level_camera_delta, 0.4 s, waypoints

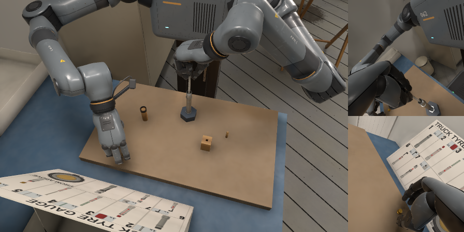R -170 663 360, 0 100 -2, 25 -2 -97, 35, tips 17 21 124, 26 73 125, 6 73 125, -13 40 67. L 30 504 503, -5 100 5, 88 7 -47, 2, tips 17 -37 123, 24 -55 125, 6 -55 125, -13 -41 58. Camera 726, -2 81 58, 100 3 0

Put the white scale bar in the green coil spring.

R500500501500500500499t500500500i500500500m500500500r500500500 L500540500500500500498t500493498i500504499m500504498r500500500
